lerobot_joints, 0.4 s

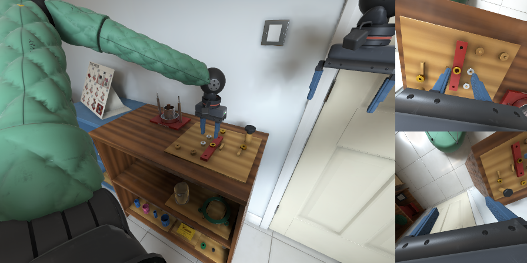R joints 114 24 -86 104 -65 98 -97, 639 61 1110, 0 0 -100, 0 100 0, 110. L joints -19 122 15 129 111 -67 57, 564 400 900, -1 1 -100, -22 98 1, 48. Torso joints 480. Camera 126 63 1260, 62 57 -54, 68 -74 0
{"right_j1.pos": 114.3, "right_j2.pos": 23.7, "right_j3.pos": -85.9, "right_j4.pos": 104.0, "right_j5.pos": -65.2, "right_j6.pos": 97.6, "right_j7.pos": -97.2, "right_grip.pos": 100, "left_j1.pos": -18.8, "left_j2.pos": 122.4, "left_j3.pos": 15.1, "left_j4.pos": 128.9, "left_j5.pos": 110.6, "left_j6.pos": -66.9, "left_j7.pos": 56.8, "left_grip.pos": 43, "t1.pos": 479.9}

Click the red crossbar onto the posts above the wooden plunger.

{"right_j1.pos": 114.3, "right_j2.pos": 23.7, "right_j3.pos": -85.9, "right_j4.pos": 104.1, "right_j5.pos": -65.2, "right_j6.pos": 97.5, "right_j7.pos": -97.1, "right_grip.pos": 100, "left_j1.pos": -23.5, "left_j2.pos": 123.3, "left_j3.pos": 14.6, "left_j4.pos": 130.3, "left_j5.pos": 106.6, "left_j6.pos": -61.7, "left_j7.pos": 61.6, "left_grip.pos": 43, "t1.pos": 480.0}
